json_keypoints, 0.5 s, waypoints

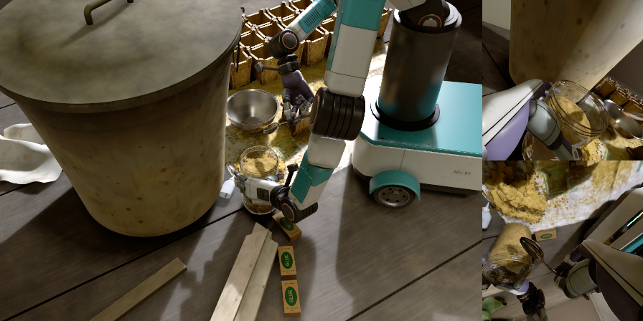R 314 136 248, -4 97 -22, -54 -21 -82, 0, tips 16 41 121, 24 53 121, 6 54 123, -8 29 64, -17 31 56. L 387 254 135, 15 -88 -44, -98 -19 6, 93, tips 11 11 120, 22 -113 114, 3 -106 122, -13 -105 119, -28 -97 101. Camera 182 1193 1204, 18 -67 -72, -98 -22 -4
{"right": {"points": [319.2, 19.1, 274.5, 319.6, 138.0, 255.8, 308.9, 133.8, 239.5], "thumb": [16.3, 40.9, 121.0], "index": [23.9, 53.3, 120.8], "middle": [5.9, 54.4, 122.6], "ring": [-7.9, 29.0, 64.0], "little": [-17.2, 30.9, 56.4]}, "left": {"points": [369.1, 359.8, 187.7, 331.3, 242.8, 138.0, 442.1, 264.5, 131.3], "thumb": [11.3, 11.2, 119.6], "index": [21.9, -113.2, 114.1], "middle": [2.6, -105.9, 122.1], "ring": [-12.5, -104.8, 118.9], "little": [-28.0, -97.2, 100.7]}}

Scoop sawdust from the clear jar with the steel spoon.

{"right": {"points": [293.0, -0.2, 231.1, 328.3, 109.2, 195.2, 319.3, 104.6, 177.9], "thumb": [17.7, 52.8, 116.1], "index": [22.2, 46.3, 118.3], "middle": [5.6, 49.8, 120.6], "ring": [-8.2, 29.2, 63.1], "little": [-17.0, 31.0, 57.4]}, "left": {"points": [367.9, 360.6, 188.2, 331.2, 243.7, 138.5, 439.8, 265.0, 131.9], "thumb": [11.8, 7.4, 120.0], "index": [22.0, -113.7, 113.9], "middle": [4.0, -97.6, 123.6], "ring": [-12.5, -104.1, 119.1], "little": [-27.9, -97.0, 100.8]}}
